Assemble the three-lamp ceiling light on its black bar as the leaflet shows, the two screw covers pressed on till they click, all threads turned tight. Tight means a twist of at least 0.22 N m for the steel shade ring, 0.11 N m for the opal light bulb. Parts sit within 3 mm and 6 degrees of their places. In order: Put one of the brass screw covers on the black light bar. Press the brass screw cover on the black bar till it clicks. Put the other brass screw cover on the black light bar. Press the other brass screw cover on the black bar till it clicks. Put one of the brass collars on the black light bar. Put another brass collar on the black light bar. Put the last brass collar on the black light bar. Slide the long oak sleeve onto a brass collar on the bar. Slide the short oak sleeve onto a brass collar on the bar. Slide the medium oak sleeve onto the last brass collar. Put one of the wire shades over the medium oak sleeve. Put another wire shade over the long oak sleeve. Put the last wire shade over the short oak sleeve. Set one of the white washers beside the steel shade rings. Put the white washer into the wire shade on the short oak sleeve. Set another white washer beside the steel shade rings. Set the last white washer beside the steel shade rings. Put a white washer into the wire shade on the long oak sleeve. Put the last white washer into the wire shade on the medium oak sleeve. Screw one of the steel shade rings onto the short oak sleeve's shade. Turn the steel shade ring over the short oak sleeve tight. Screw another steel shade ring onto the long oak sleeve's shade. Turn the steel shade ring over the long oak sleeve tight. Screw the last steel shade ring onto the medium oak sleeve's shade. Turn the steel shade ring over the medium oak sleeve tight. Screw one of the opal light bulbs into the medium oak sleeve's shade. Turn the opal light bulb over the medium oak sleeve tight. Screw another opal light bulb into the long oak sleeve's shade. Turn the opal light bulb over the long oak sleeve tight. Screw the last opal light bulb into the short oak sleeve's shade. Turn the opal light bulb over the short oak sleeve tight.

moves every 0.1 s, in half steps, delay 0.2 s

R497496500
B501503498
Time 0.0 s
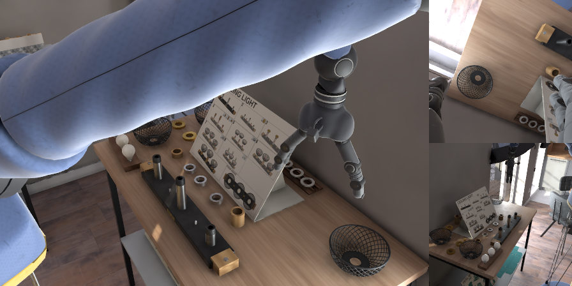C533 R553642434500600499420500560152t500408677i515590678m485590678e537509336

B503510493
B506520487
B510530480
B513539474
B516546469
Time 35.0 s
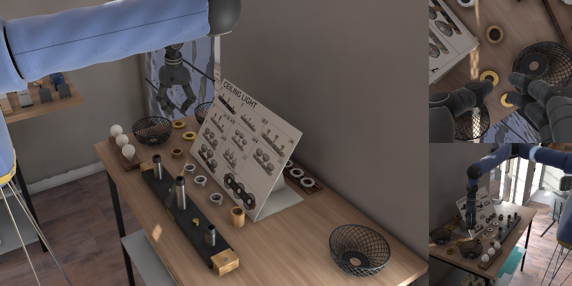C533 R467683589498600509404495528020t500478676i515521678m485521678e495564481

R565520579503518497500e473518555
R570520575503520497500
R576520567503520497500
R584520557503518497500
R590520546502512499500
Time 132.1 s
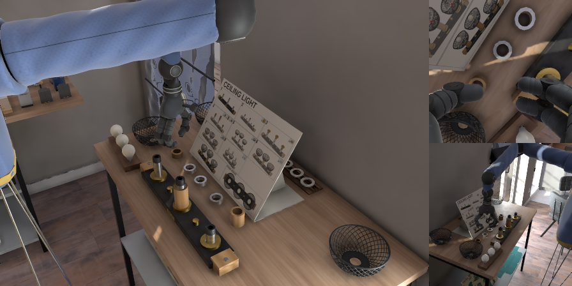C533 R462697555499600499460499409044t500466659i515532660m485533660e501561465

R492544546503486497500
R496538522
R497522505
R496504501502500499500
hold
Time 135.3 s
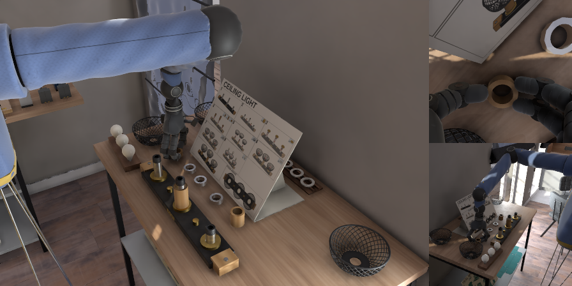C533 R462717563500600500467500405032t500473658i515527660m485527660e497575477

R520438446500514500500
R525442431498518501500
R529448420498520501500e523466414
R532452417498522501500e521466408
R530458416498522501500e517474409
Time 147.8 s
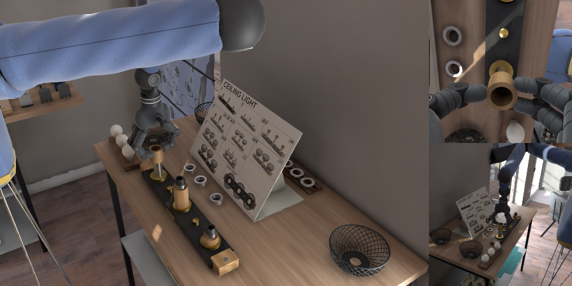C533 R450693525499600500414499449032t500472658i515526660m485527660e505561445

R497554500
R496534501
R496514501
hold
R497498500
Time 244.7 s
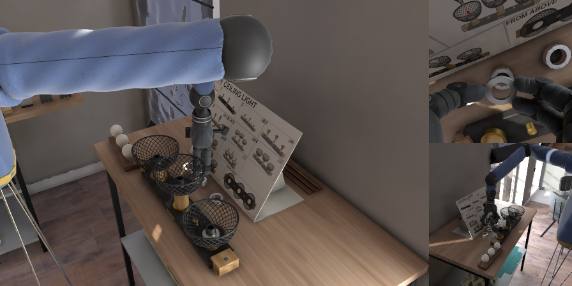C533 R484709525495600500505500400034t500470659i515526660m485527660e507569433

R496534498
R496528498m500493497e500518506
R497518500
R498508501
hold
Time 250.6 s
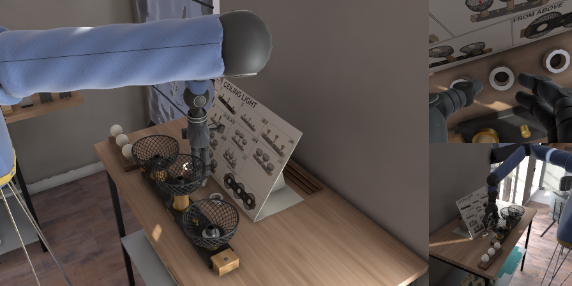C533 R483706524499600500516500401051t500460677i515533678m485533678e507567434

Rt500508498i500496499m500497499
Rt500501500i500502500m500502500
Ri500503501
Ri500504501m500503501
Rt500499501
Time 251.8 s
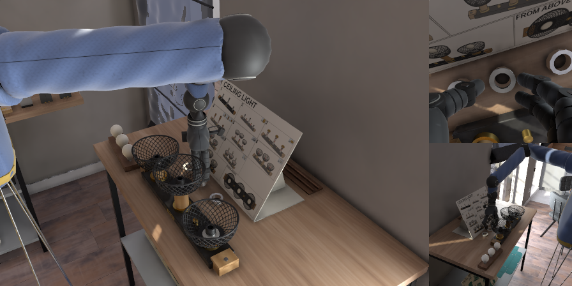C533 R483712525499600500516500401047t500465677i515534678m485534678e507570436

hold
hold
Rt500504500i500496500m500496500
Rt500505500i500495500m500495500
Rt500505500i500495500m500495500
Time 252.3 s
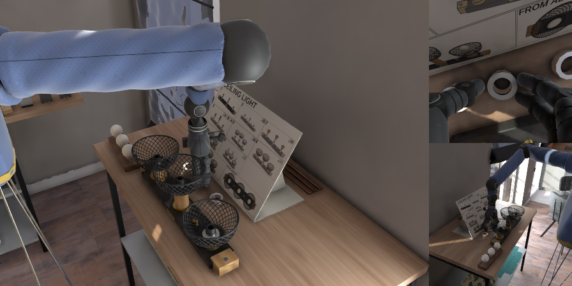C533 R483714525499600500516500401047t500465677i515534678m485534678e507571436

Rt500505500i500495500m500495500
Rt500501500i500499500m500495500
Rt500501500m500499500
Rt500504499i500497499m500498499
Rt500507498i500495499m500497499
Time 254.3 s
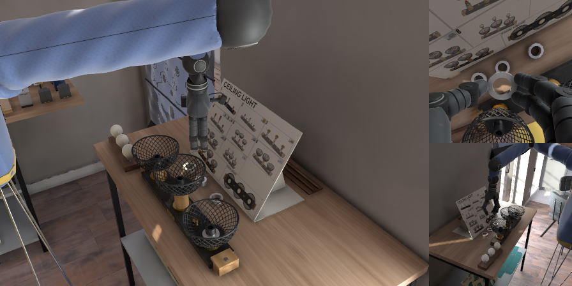C533 R484676522500600500487500401036t500470676i515529678m485528678e505549425

R460472413498564501500e492480420
R457494408498566501500e487474427
R458514412498566501500e491496426
R467538422498562501500e498530433
R478554437498554501500e501546446
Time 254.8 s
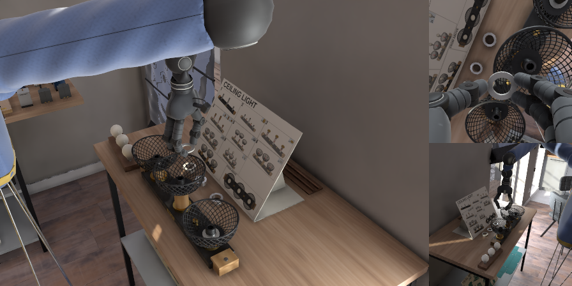C533 R474670499501600501431501428036t500470676i515529678m485528678e502543404

R487554461498532501500e502544469
R494542481498512501500e503534485
R496522493i500496499m500497499
Rt500504499i500497499m500498499
Rm500498500
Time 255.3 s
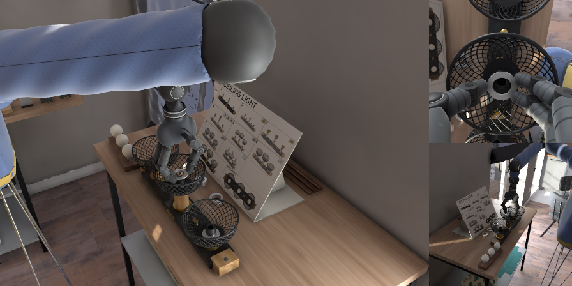C533 R471682489500600500414500449036t500470676i515529678m485528678e503552397

hold
R498500501
R498504504
R498510504
R497514503
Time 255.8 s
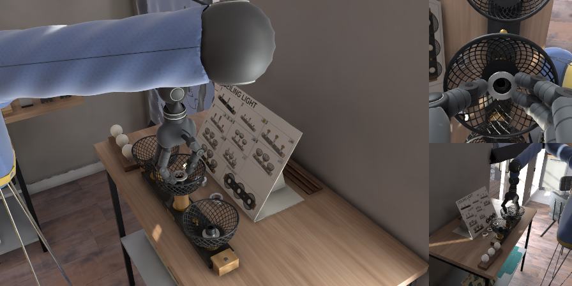C533 R471683489500600500414500448036t500470676i515529678m485528678e503553397

R496516501
R497518500
R497518500
R496512501
hold
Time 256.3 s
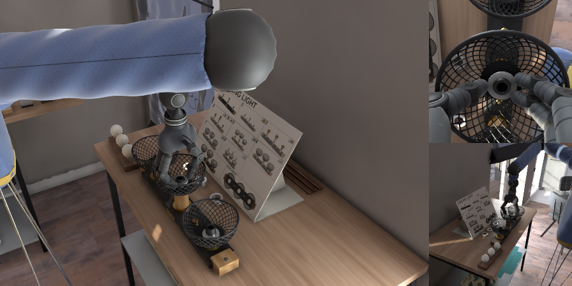C533 R471688489500600500414500448036t500470676i515529678m485528678e504556398

hold
hold
Rt500502500i500498500m500499500
Rt500501500i500500501m500500501
Rt500498500i500502500m500502500
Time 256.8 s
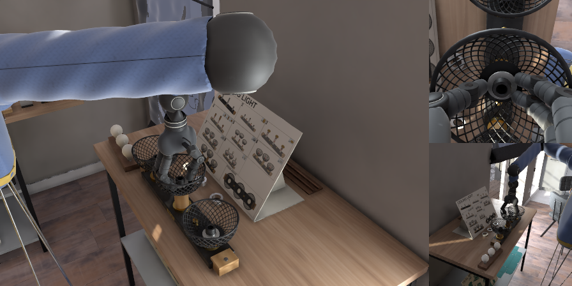C533 R471689489500600500414500448036t500470677i515529678m485528678e504557398

Rt500497500i500503500m500503500
Ri500503499m500503499
Rt500498500
Rt500498500m500502500
hold
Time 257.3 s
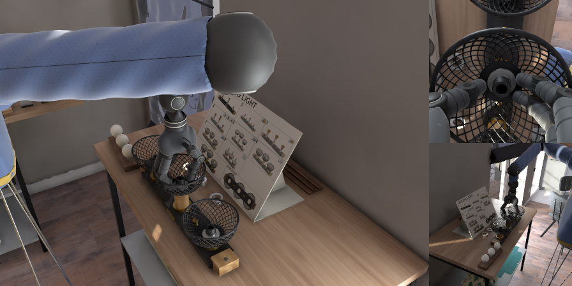C533 R471689489500600500414500448043t500467677i515533678m485531678e504557398

hold
R498496501
R498484501
R497464503
R496444514500494500500m500501500e494464500
R498430534500484500500e494452521
R500432558500470500500t500499500i500501500m500502500e497452542
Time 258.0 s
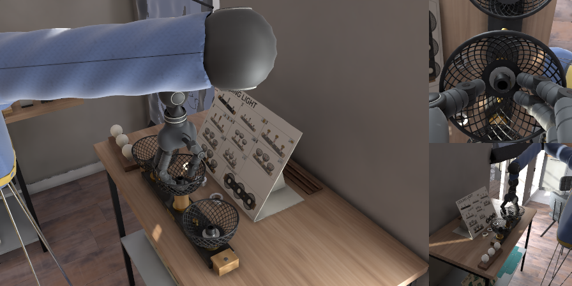C533 R471682490500600500415500447045t500465677i515533678m485532678e503552398

R501446578500452500500
R503462592500442500500
R501474597498440501500
R503478598500440500500
R501480599502440499500e497482585
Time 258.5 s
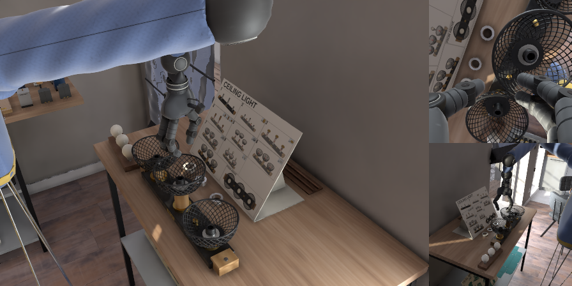C533 R473669514499600500452499412047t500465677i515534678m485534678e503542418

R500488598501440502500e494486587
R501502597501440502500e492494589
R501530584502440499500
R501562560502440499500
R500586534503448500500
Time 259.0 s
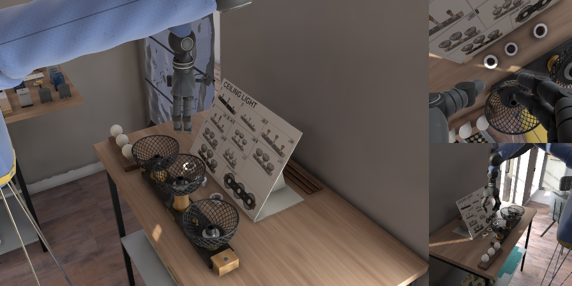C533 R474672539498600499508499400047t500465677i515534678m485534678e501539444

R500596513503462500500e506558532
R497594500502478499500e507558523
R496588498e509564513
R494574500503498497500e506556510
R496560498502500499500e505546506
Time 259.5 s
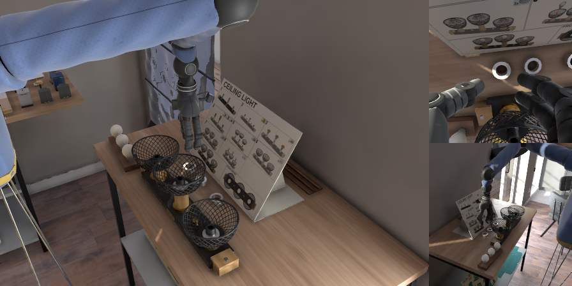C533 R474697542498600499533499406047t500465677i515534678m485534678e502554454

R499536498e504530499
Re502512499
R497500500
hold
hold
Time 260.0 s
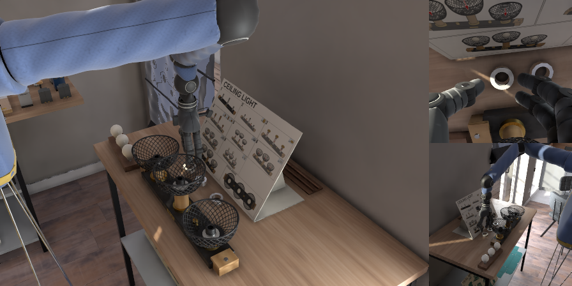C533 R474704542498600499533500406047t500465677i515534678m485534678e503559456

hold
R497508500
R494518500
R494522500
R494522500
R494522500
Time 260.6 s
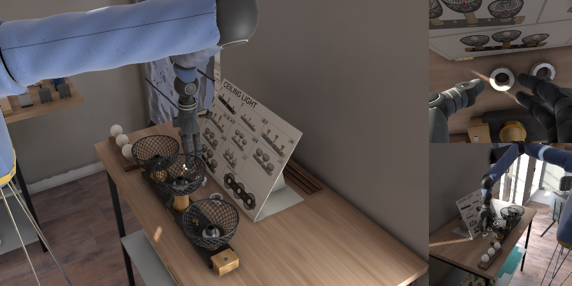C533 R474707542498600499533500406047t500465677i515534678m485534678e503562457

R496522498
R497520500
R497516500
R497508500
hold
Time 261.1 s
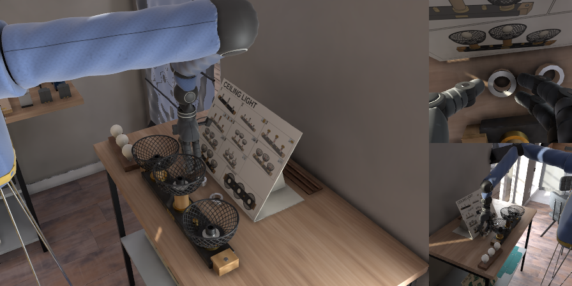C533 R474714542498600499533500405047t500465677i515534678m485534678e503567458

hold
Rt500505500i500495500m500494500
hold
Rt500505500
Rt500505500i500496500m500494500
Rt500501500i500501500m500494500
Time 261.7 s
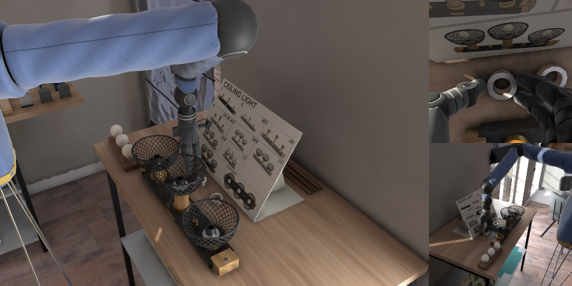C533 R474714542498600499533500405039t500468677i515530678m485530678e503567458

Rt500501500i500499500m500499500
Rt500504499i500497500m500498499
Rt500507498i500496499m500497498
Rt500505498i500497499
Rt500506498i500496499m500496499
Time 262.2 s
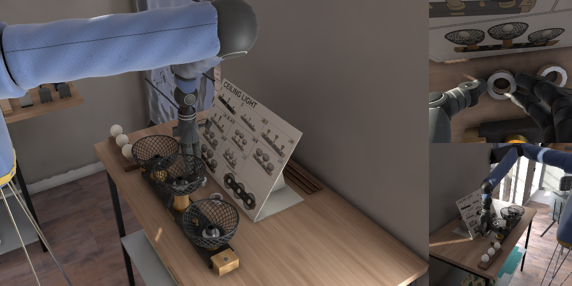C533 R474714542498600499533500405036t500470677i515530678m485528678e503567458

Rt500505499
hold
hold
R500480503
R503460503
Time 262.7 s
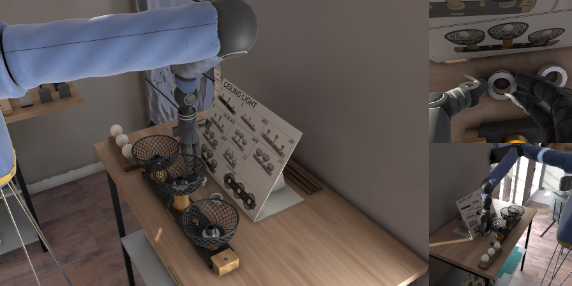C533 R473714542498600499533500405036t500470677i515530678m485527678e503567458

R507438505
R512420505500508500500e500452482
R511406504500532500500e499448477
R504398502500558500500e499452469
R489400494500570500500t500506498m500495499
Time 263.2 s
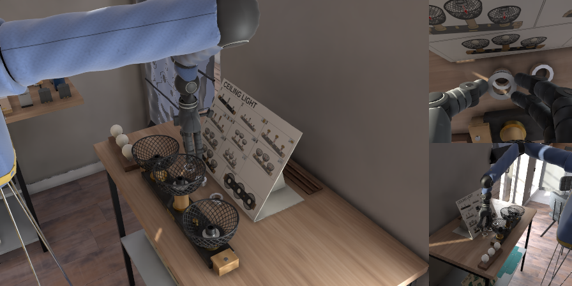C533 R476699543498600500527500404036t500470677i515529678m485527678e503556453

R471406485499570498500
R447426472497570500500
R425450459498572501500e500486476
R416484451498572501500
R414512450497572500500
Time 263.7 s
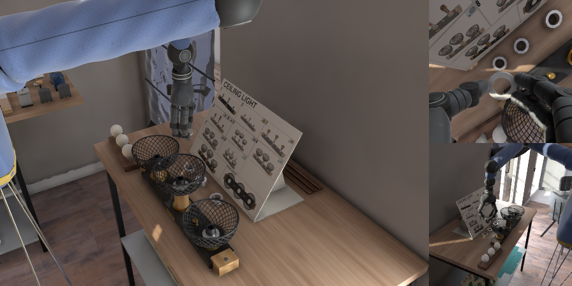C533 R469676538500600501463501407035t500471676i515530678m485527678e503547444

R427540455497568500500
R446554465498558501500
R466556476498538501500e507548502
R484544487498514501500e504532502
R492522497
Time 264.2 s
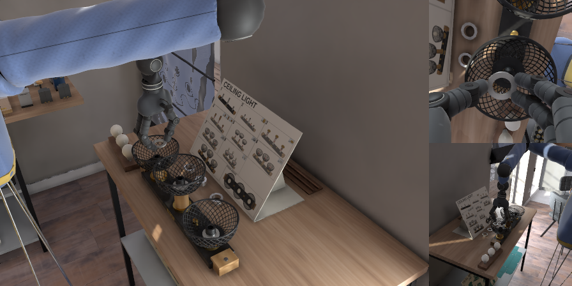C533 R450684526500600500416500445035t500471676i515530678m485527678e505557444

R496506498500500500500
R497498500
hold
hold
R498504501
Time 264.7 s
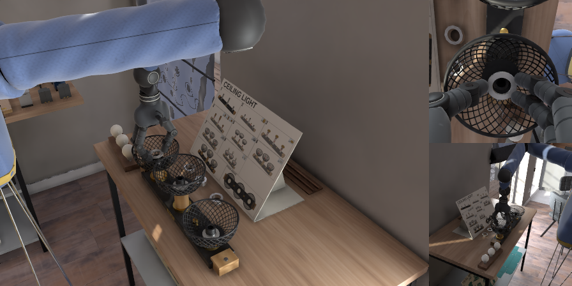C533 R449688525500600500415500448035t500471676i515530678m485527678e505559445

R497510503
R497512503
R497514503
R497520500
R497522500
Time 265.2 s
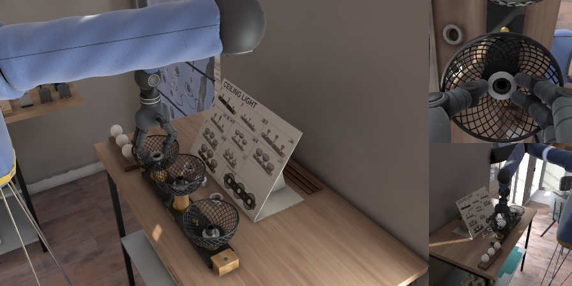C533 R450692525500600500415500448035t500471676i515530678m485527678e505562445

R496514501
hold
hold
hold
Rt500503499i500498499m500498499
Rt500501500i500499500m500500501
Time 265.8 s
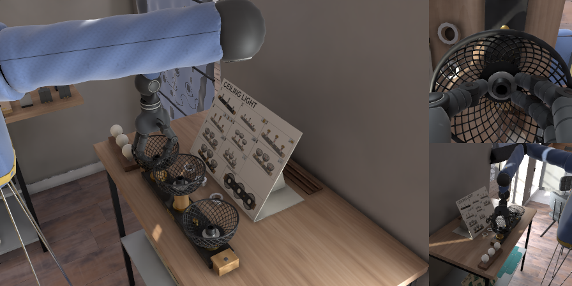C533 R449695525500600500415500448035t500471676i515530678m485527678e505564446

Rt500498500i500502500m500502500
Rt500497500i500503500m500503500
Rt500496500i500504500m500504500
Rm500503500
Ri500501500m500503500
hold
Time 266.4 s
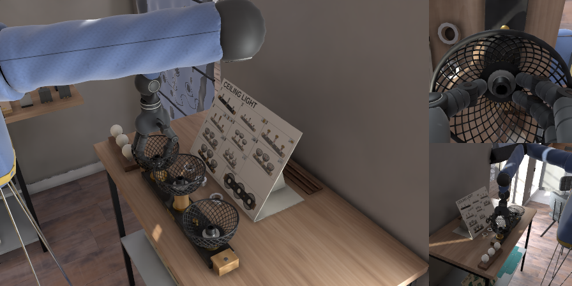C533 R449695525500600500415500448043t500467677i515533678m485532679e505564446

Rt500499500
R498496501
R498484501i500499500
R499464498500496500500
R506442500500482500500
R517426504500462500500e494438478
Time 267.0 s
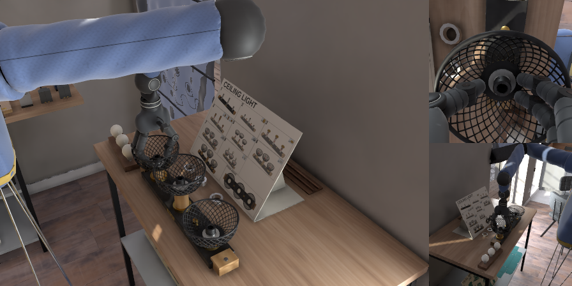C533 R450691525500600500415500447045t500466677i515533678m485533678e505562445

R535424510499446498500
R556434515499440498500
R575456520500438500500i500501500
R588482522500438500500
R589510521499438498500e501498492
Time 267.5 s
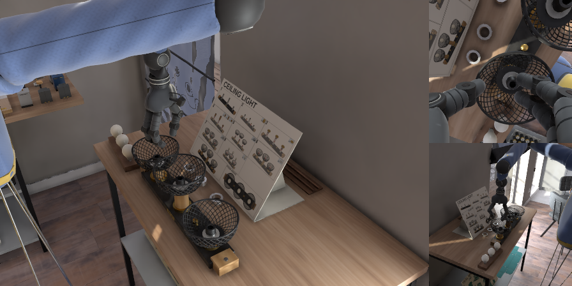C533 R462674528500600500450500413045t500466677i515533678m485533678e504547438

R582536519499436498500e503508500
R564558510502436499500e504524502
R547576496502438499500
R527580482500450497500
R508576472500472497500
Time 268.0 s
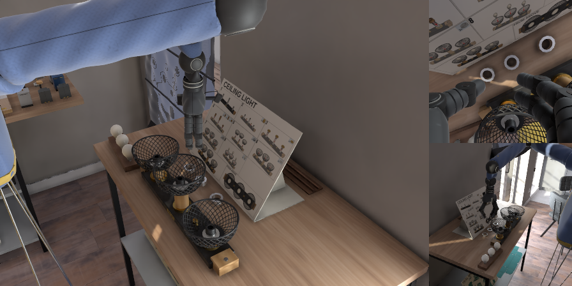C533 R484689531499600499513500401045t500466677i515533678m485533678e504551438

R492566470502488499500
R488550476
R490530485
R493510495502500499500
R494500500
